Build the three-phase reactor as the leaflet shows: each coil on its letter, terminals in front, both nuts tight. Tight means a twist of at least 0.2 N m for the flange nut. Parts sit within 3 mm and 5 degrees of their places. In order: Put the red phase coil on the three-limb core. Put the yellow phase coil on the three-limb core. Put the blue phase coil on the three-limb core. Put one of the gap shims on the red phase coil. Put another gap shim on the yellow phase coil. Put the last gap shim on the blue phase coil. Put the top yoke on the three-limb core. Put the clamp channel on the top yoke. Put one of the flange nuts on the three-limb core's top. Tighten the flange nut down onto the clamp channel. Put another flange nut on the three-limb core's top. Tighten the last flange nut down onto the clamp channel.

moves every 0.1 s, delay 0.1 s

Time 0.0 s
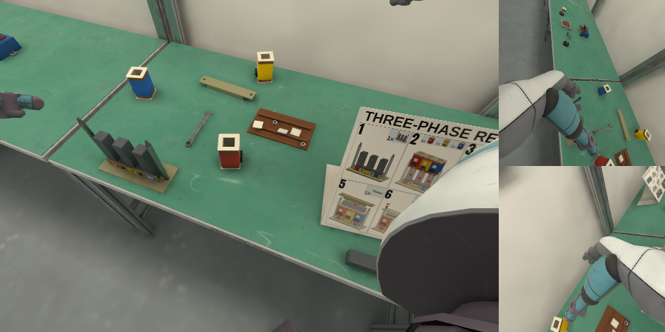C556 R554545386478558579597521511119t521486652i530630654m506630655e637470310 L405567326560554559580459456119t521513652i530370654m506370654e371604198

hold
R500497500 L500497500
R500491500e505501502 L500490500e503495503
R500482499e508498504 L500481500e506488503
R501476499501500501500e508492503 L501474500501500501500e507482503
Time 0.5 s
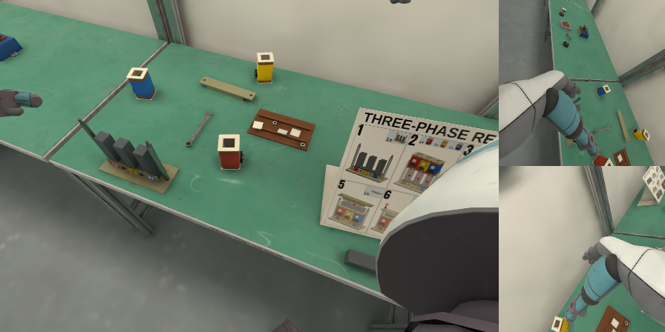C556 R554544387478558579597521511119t521486652i530630654m506630655e637473310 L405566326560554559580459456119t521513652i530370654m506370654e371605200

R501472500e507487501 L501471500e505479505
R501473500e505486501 L500472499e505478503
R500476499e504485502 L499476499500500500500e505478500
R500479499e503485503 L500479500e505479498
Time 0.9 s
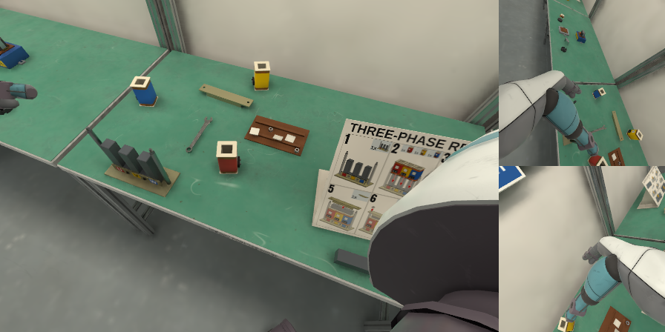C556 R552543390478557579597522512119t521486652i530630654m506630655e638479314 L403564329559554560580460456119t521513652i530370654m506370654e371607205

R500479500501500500500e503484503 L501479500e506479498
R500478500e502483503 L501478500e507478498
R501480500e502482503 L500480500e508478496
R500482500e501481503 L500482500e509479494
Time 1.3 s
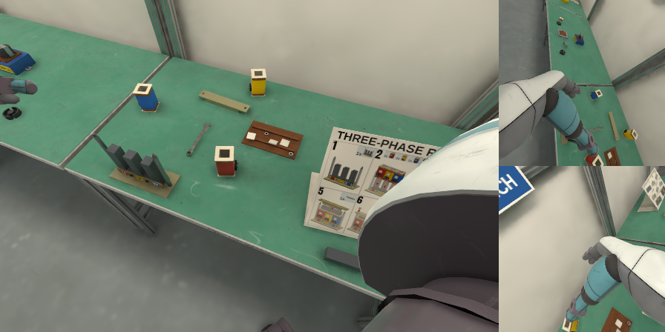C556 R548545394478556580597522512119t521486652i530630654m506630655e636483319 L400565333560554560580460456119t521513652i530370654m506370654e370609209

R499485500499500500500e499481504 L500486500e511481493
R499491501e497481506 L499494500e513485491
R499500502499500499500e496489506 L499502501499500499500e511495494
R499504501 L499506501e506501499
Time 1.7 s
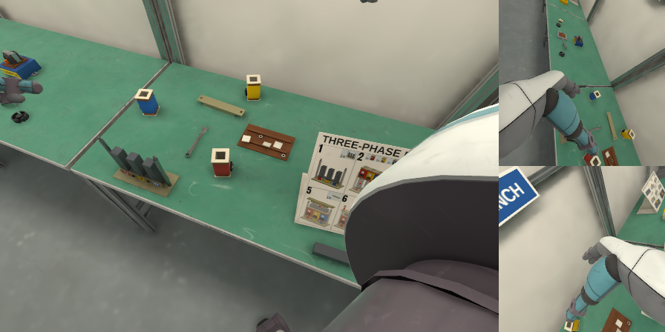C556 R543550401478557579597522511119t521486652i530630654m506630655e631485328 L395571340560554559580460456119t521514652i530370654m506370654e370612212

hold
hold
hold
hold
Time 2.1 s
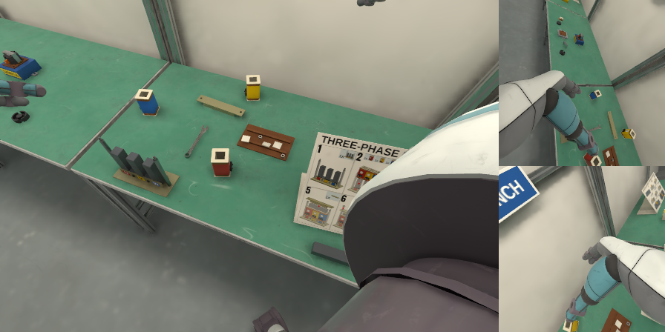C556 R543552401478558579597521511119t521486652i530630654m506630655e630485329 L395573340560554559580459456119t521514652i530370654m506370654e372612212

R500499500 B500501499
B501503497
B502505494
B503508492
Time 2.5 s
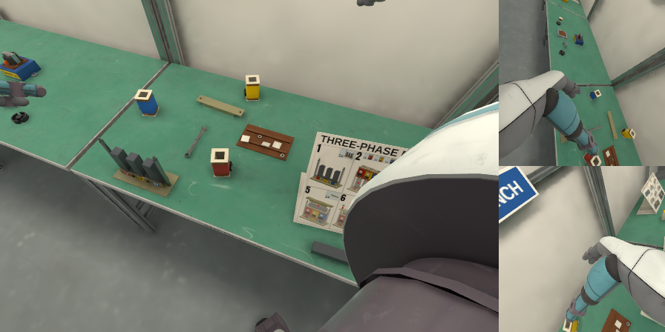C556 R543552401478557579597521511119t521486652i530630654m506630655e629485329 L394573340560554559580459456119t521514652i530370654m506370654e372612211

B504511489
B504513487
B505515484
B506518482
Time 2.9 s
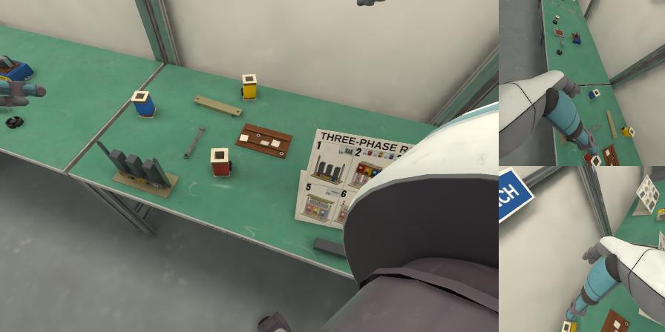C556 R543552401478557579597521511119t521486652i530630654m506630655e630485330 L395573340560554559580459456119t521514652i530370654m506370654e372612211

B507520480
B508522478
B509524475
B509526473
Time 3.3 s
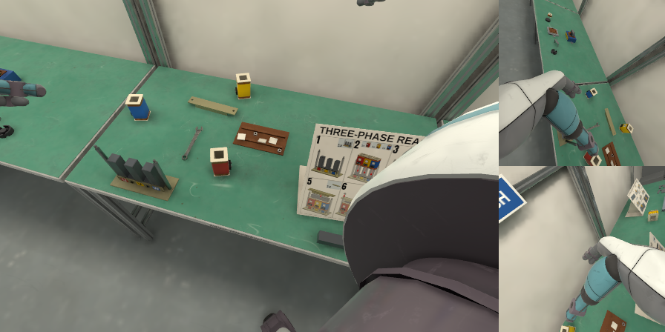C556 R543552401478557579597521511119t521486652i530630654m506630655e630485330 L394573340560554559580459456119t521514652i530370654m506370654e373612211

B510528472
B510529470
B511531468
B512533466
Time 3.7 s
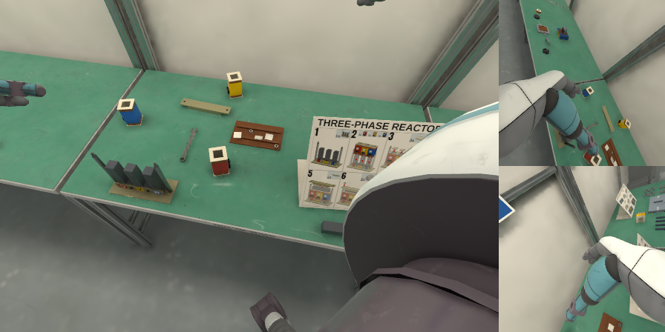C556 R543552401478557579597521512119t521486652i530630654m506630655e630485331 L395573340560554559580459456119t521514652i530370654m506370654e373612211

B513534465
B513535464
B513536463
B513537462
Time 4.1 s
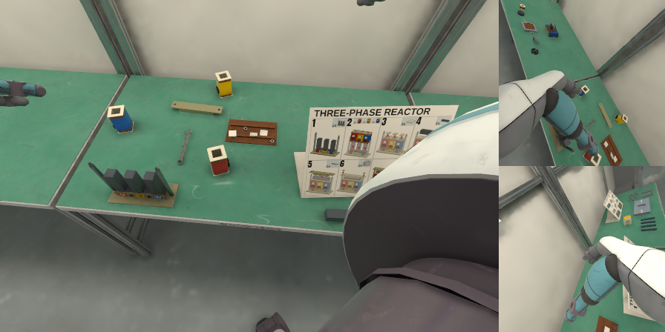C556 R543552401478557579597521512119t521486652i530630654m506630655e630485331 L395573340560554559580459456119t521514652i530370654m506370654e374612211

B514538461
B514539460
B515539459
B515539459
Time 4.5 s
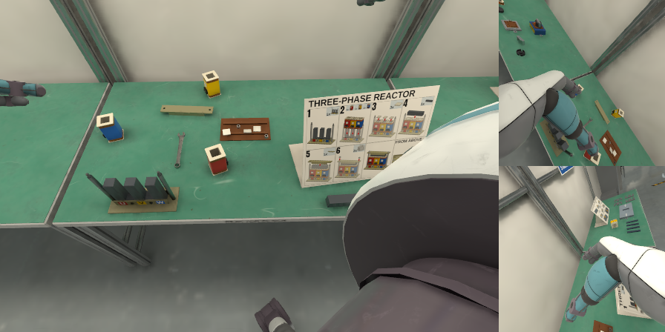C556 R543552401478557579597521512119t521486652i530630654m506630655e630485331 L395573340560554559580459456119t521514652i530370654m506370654e374612211

R500500501499500500500 B515539460
B514539460
B514540459
B514539459
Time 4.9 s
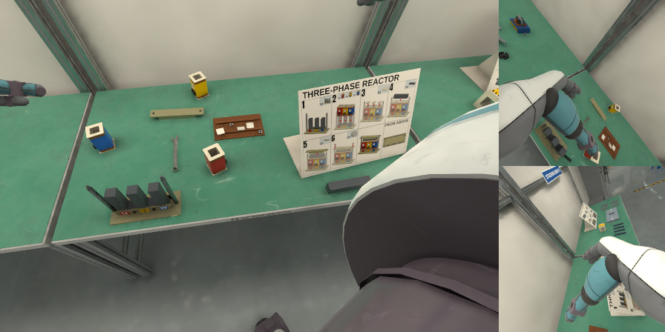C556 R543552401478558578597522512119t521486652i530630654m506630655e631485331 L395573340560554559580459456119t521514652i530370654m506370654e374612210

B514539460
B514538461
B514537462
B514536463
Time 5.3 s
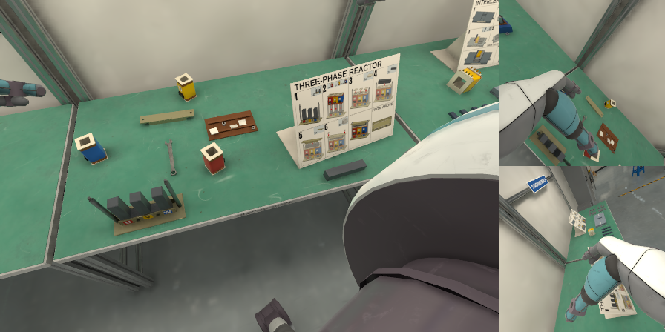C556 R543551401478558578597522512119t521486652i530630654m506630655e631485331 L395573340560554559580459456119t521514652i530370654m506370654e374612211

B513536463
B512534464
B512533466
B512531468
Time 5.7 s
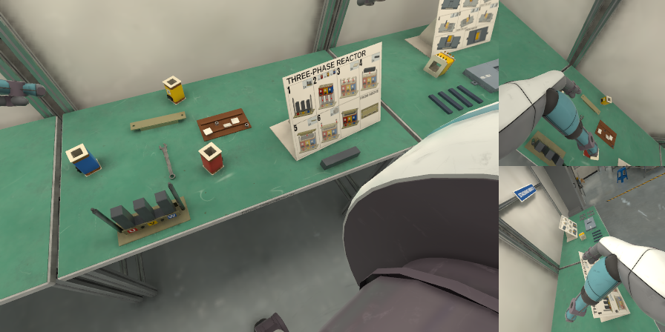C556 R543551401478558578597521512119t521486652i530630654m506630655e631485331 L395573340560554559580459456119t521514652i530370654m506370654e374612211

B511530470
B510528471
B509526473
B508524475
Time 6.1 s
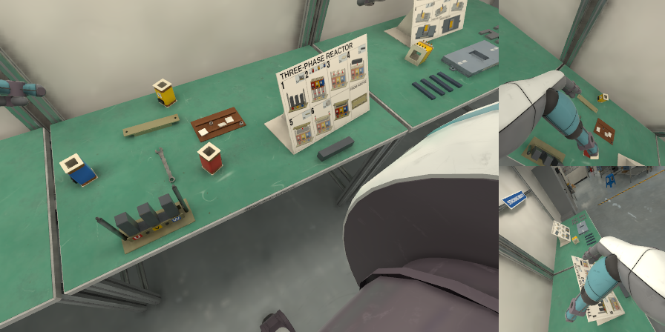C556 R543552401478558578597521512119t521486652i530630654m506630655e631485330 L395573340560554559580459456119t521514652i530370654m506370654e373612211

B508523477
B507521479
B506518482
B505515484
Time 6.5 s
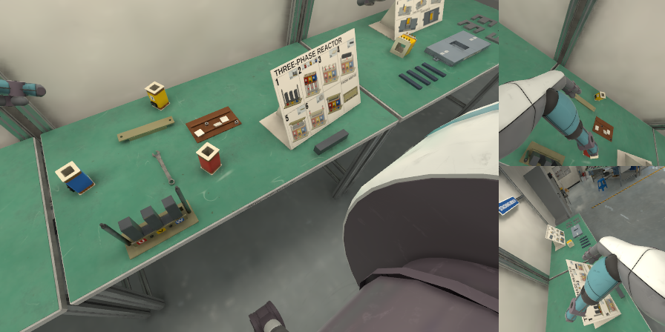C556 R543551401478558578597521512119t521486652i530630654m506630655e631485330 L395573340560554559580459456119t521514652i530370654m506370654e373612211

B505513486
B504511489
B503509491
B502506494
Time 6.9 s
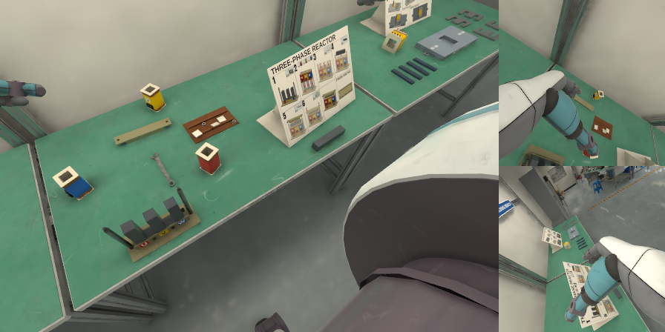C556 R543552401478558578597521511119t521486652i530630654m506630655e630485329 L395573340560554559580459456119t521514652i530370654m506370654e372612212

B501503496
hold
hold
hold
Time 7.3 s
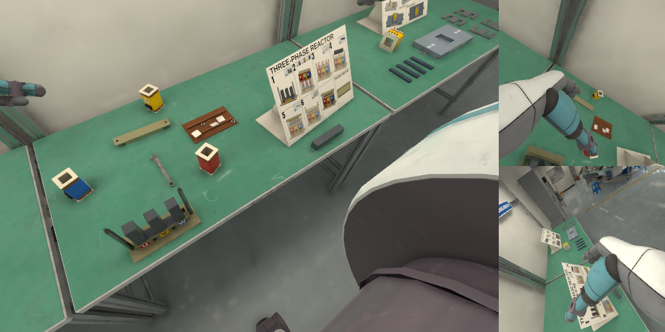C556 R543551401478558578597521511119t521486652i530630654m506630655e630485329 L395573340560554559580459456119t521514652i530370654m506370654e372612212

hold
hold
hold
hold
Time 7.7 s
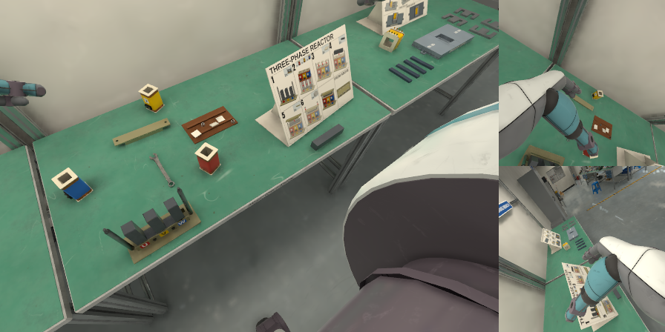C556 R543551401478558578597521511119t521486652i530630654m506630655e630485329 L395573340560554559580459456119t521514652i530370654m506370654e372612212

hold
L507505503t500499500i500501500m500501500
L515512506499502501500t500496501i500504501m500504500
L522518509497506503500t500493501i500507501m500508500
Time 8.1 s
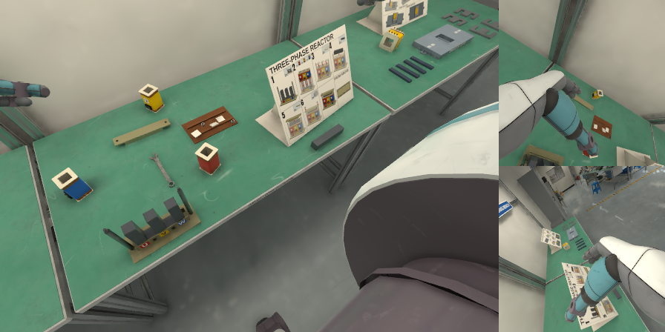C556 R543552401478558578597521511119t521486652i530630654m506630655e630485329 L397575341560554558580459456119t521513652i530371654m506370654e372613212

L526520512494510505500t500491501i500509501m500510500
L529523515491516508500t500489500i500510500m500511500
L530524516489522511500t500489500i500510500m500511500
L530523516488525513500t500489500i500510500m500511500
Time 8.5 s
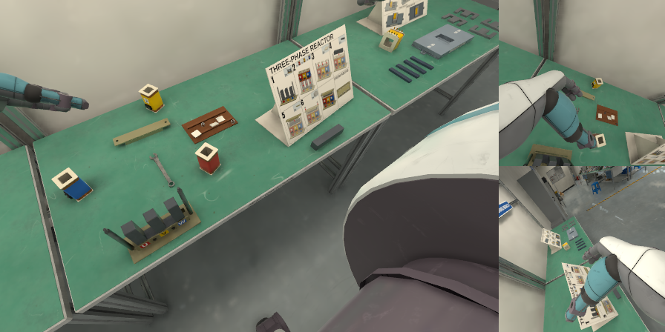C556 R543551401478558578597521511119t521486652i530630654m506630655e630485329 L408584346564565540574461445098t522501653i530383655m506382654e373612219

L530522516489526515500t500492501i500504500m500504500
L531522515491527516500t500498500i500499500
L531523514493527517500t500499500i500501500m500502500
L532523514495526518500t500497500i500503500
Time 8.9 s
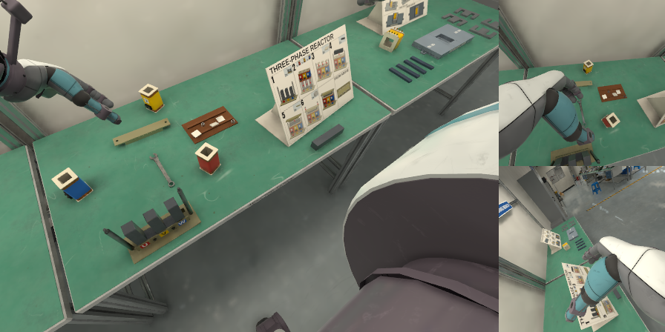C556 R543552401478558578597521511119t521486652i530630654m506630655e630485329 L422595351556583503556466424084t522493654i530388655m506389654e373604234

L532523513496526519500t500484500i500512500m500506500
L533523513499526519500t500499500i500500499m500501500
L533523512501526518500t500503500i500499500
L533524511502526518500e508489523
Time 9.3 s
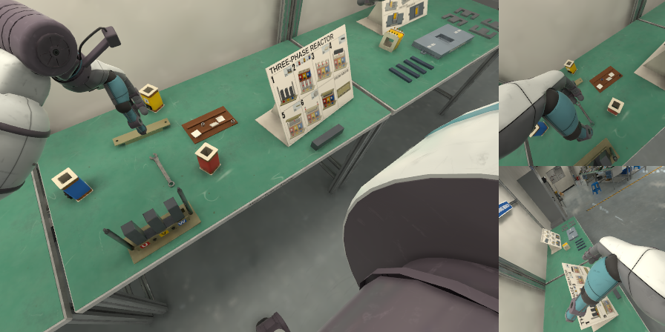C556 R543552401478558578597521511119t521486652i530630654m506630655e630485329 L434606356526595482531474408072t522486654i530394655m506393654e376598249

L532524510504526518500
L532525509506526518500
L532526508508526517500
L531526508510527515500
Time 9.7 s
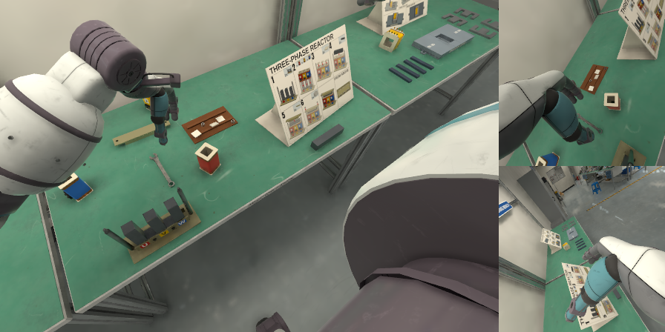C556 R543552401478558578597521511119t521486652i530630654m506630655e630485329 L447617361491598484498484401080t522492654i530392655m506392654e380594258

L531527507511527514500
L531529506512526513500e504505500
L530530505513524511500e503507498
L528530506511519507500
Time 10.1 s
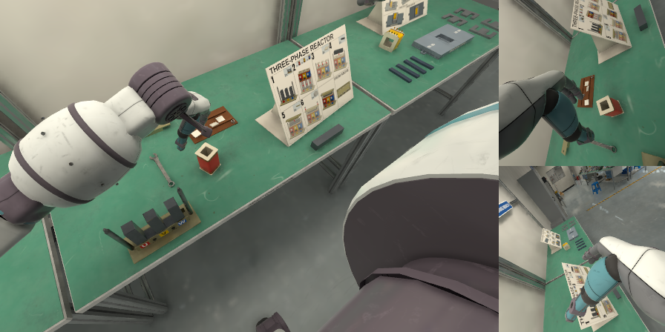C556 R543552401478558578597521511119t521486652i530630654m506630655e630485329 L459629366467594508462494408080t522492654i530392655m506392654e383595261

L525531506508513504500
L518526505505507502500
L511521503502503500500
L504511501501501499500
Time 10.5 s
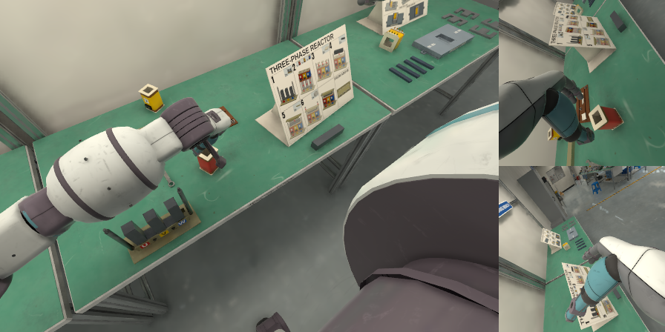C556 R543551401478558578597521511119t521486652i530630654m506630655e630485328 L469641369463590522447499415080t522492654i530392655m506392654e386600261

L501503500
hold
hold
L498511502
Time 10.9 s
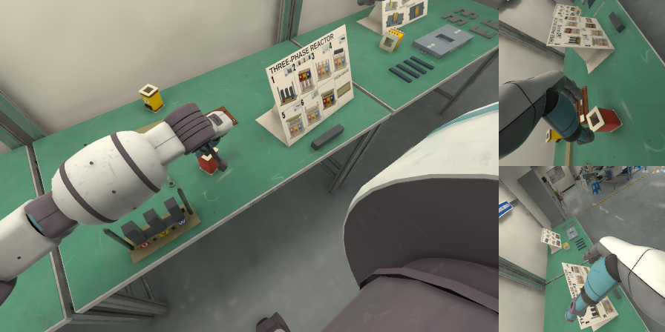C556 R543551401478558578597521511119t521486652i530630654m506630655e630485328 L469642369464590523447500416080t522492654i530392655m506392654e387602261

L495522503
L492533504e501509492
L491536506e502509492
L492532505e503509493
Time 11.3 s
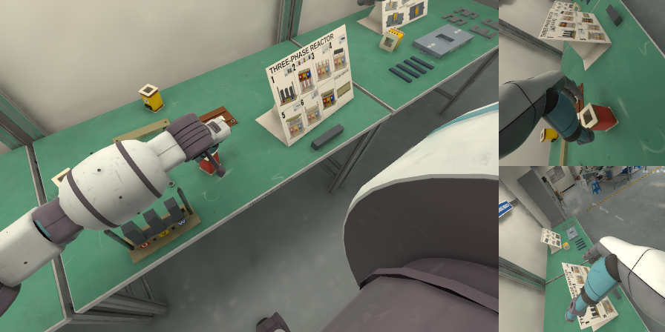C556 R543551401478558578597521511119t521486652i530630654m506630655e630485328 L467653371464590523447500415080t522492654i530392655m506392654e388605259

L494524503
L496516502
L498511501
L499505501
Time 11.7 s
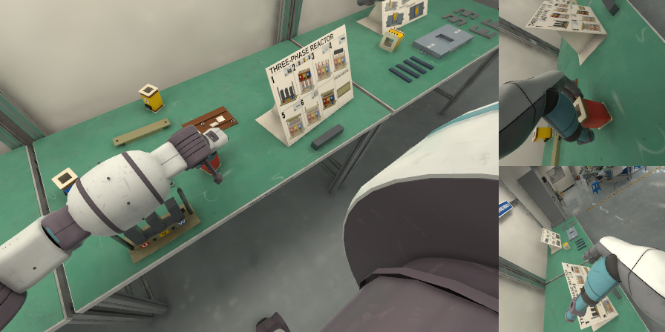C556 R543552401478558578597521511119t521486652i530630654m506630655e630485329 L465663373464590523447500415080t522492654i530392655m506392654e389608256

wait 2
Lm500502500
Lt500496500i500504500m500505500
Lt500493500i500508500m500509500
Lt500490500i500510500m500510500
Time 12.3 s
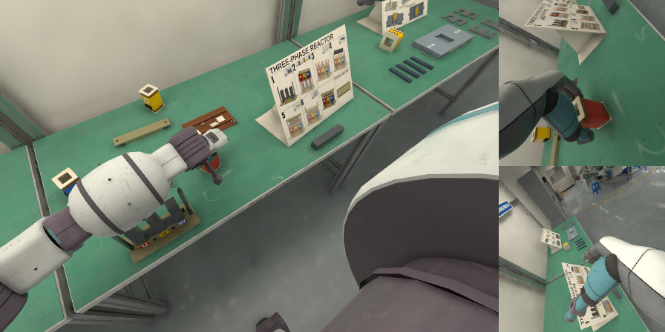C556 R543552401478558578597521511119t521486652i530630654m506630655e630485329 L464663373464590523447500415076t522490654i530394655m506395654e389609256

Lt500490500i500511500m500511500
Lt500491500i500511500m500511500
Lt500491500i500511500m500503500
Lt499491500i500499500m500499500
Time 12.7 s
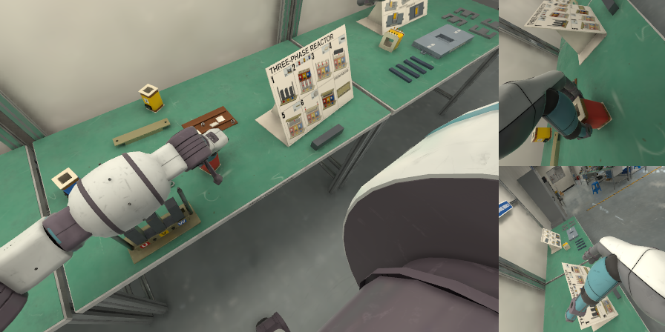C556 R543552401478558578597521511119t521486652i530630654m506630655e630485328 L464663373464590523447501415054t522480654i530405655m506405655e389609256

Lt500496499i500505499m500503499
Lt501485497i500513497m500508498
Lt502476494i500522496m500513497
Lt502472493i500522495m500513496
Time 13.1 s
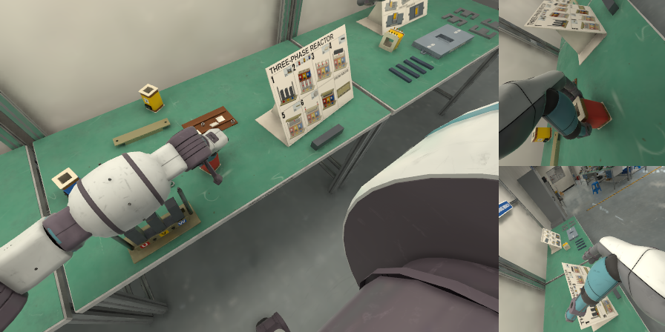C556 R543552401478558578597521511119t521486652i530630654m506630655e630485329 L464663373464590523447501415052t522478653i530405655m506405655e389609256

Lt502471493i499524495m500514497
hold
hold
L499495499
L499490499
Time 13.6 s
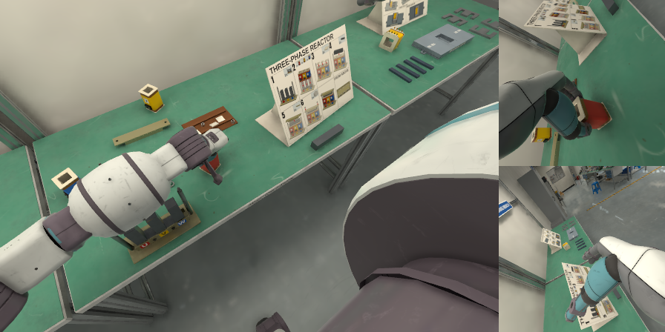C556 R543552401478558578597521511119t521486652i530630654m506630655e630485328 L464663373464590523447501415051t522478653i529407655m505406655e389609256

L500483500500501500500
L501475500500502500500
L500464497500505500500
L498456494500509500500e480473503
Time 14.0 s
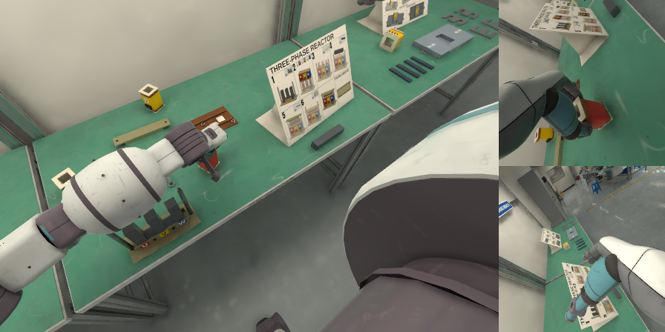C556 R543551401478558578597521511119t521486652i530630654m506630655e630485328 L464658372464590523445500416051t523479653i529408655m505407655e388606256

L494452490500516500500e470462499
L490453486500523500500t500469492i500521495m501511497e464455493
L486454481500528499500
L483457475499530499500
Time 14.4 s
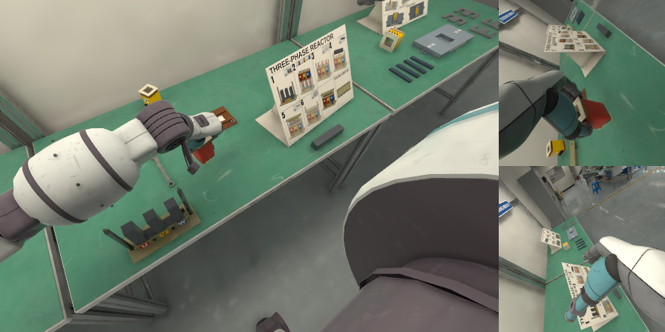C556 R543552401478558578597522511119t521486652i530630654m506630655e630485328 L462639368470590532427500431051t523479653i529408655m505408655e376592255

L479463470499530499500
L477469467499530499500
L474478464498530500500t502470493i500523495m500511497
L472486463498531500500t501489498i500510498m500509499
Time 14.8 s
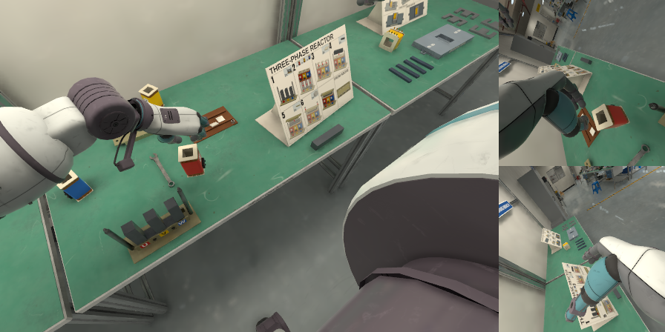C556 R543552401478558578597522512119t521486652i530630654m506630655e630485329 L455624357486590542404499471013t522454648i529425651m506417652e360571245

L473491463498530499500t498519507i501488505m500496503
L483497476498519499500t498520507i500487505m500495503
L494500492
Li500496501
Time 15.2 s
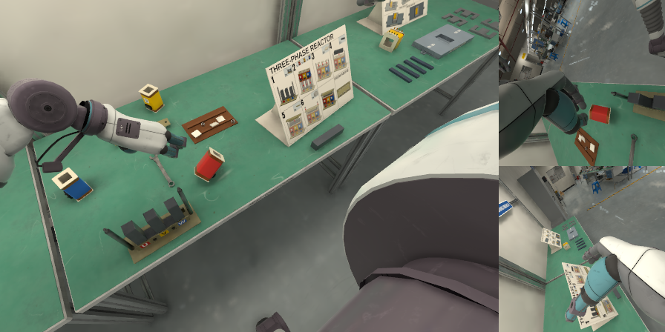C556 R543552401478558578597521512119t521486652i530630654m506630655e630485329 L446619342503590544400499510020t522460652i530421654m506418654e354567233

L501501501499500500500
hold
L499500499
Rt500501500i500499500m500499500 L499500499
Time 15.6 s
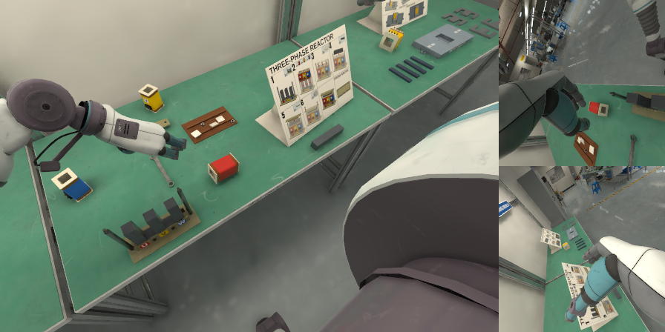C556 R543552401478558578597521511119t521486652i530630654m506630655e630485328 L446619342504590543401499511029t521467653i530417655m506416654e354567233

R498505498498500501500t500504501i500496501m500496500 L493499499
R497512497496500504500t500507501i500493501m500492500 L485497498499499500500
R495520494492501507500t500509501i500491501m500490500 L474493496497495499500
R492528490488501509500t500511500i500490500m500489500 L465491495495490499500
